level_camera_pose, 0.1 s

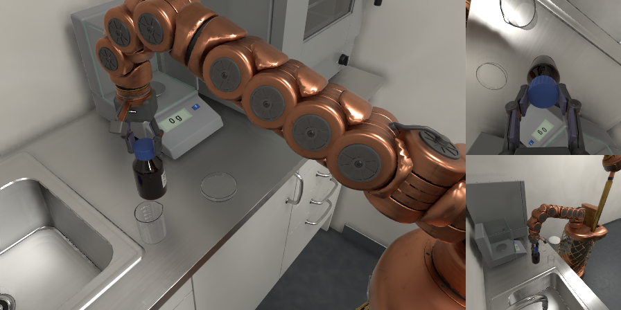R -186 511 604, 0 100 0, -99 0 11, 45. Camera 1558, 1 66 75, 100 -1 0
R454628401500600500401500511045

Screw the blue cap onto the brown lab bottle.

R454629401500600500414500552036
